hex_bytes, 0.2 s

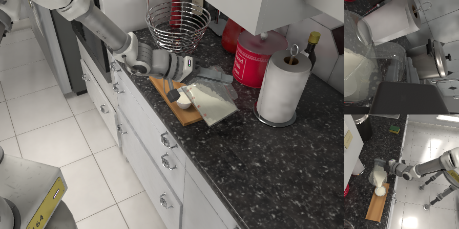R 151 542 679, 93 34 11, 36 -82 -45, 10. Camera 1649, 1 71 71, 100 -1 0

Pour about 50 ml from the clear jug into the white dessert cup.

800800800800800800FF6
